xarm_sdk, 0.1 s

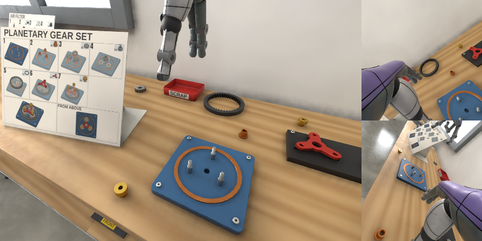R 379 -234 142, 14 1 -99, 36 93 6, 96, tips 15 -12 123, 23 106 124, 6 106 125, -10 41 66. L 434 146 261, 0 0 -100, -100 0 0, 96, tips 15 12 123, 23 -106 124, 6 -106 125, -10 -40 66. Base. Head 26 36. Camera 203 38 335, 72 35 -59, 44 -90 0
right.set_servo_cartesian([378.6, -234.0, 142.3, 176.7, 7.3, 158.5])
right.set_gripper_position(850)
right.move_thumb(15.1, -12.3, 123.0)
right.move_index(23.3, 105.6, 124.3)
right.move_middle(5.9, 106.3, 125.3)
right.move_ring(-9.7, 40.5, 66.5)
left.set_servo_cartesian([434.4, 145.7, 261.1, 180.0, -0.1, -90.0])
left.set_gripper_position(850)
left.move_thumb(15.1, 12.3, 123.0)
left.move_index(23.2, -105.5, 124.3)
left.move_middle(5.9, -106.2, 125.3)
left.move_ring(-10.0, -40.3, 65.9)
base.move(0.0, 0.0, 0.0)
head.move(25.9, 36.5)

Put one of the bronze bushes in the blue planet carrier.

right.set_servo_cartesian([355.6, -234.9, 141.7, 179.0, 2.2, 159.4])
right.move_thumb(14.9, -12.0, 123.1)
right.move_ring(-9.7, 40.5, 66.4)
left.set_servo_cartesian([434.4, 145.7, 261.1, 180.0, 0.0, -90.0])
left.move_thumb(15.0, 12.0, 123.1)
left.move_index(23.3, -105.6, 124.3)
left.move_middle(6.0, -106.2, 125.3)
left.move_ring(-9.9, -40.3, 65.8)
base.move(-0.2, 0.2, 0.0)
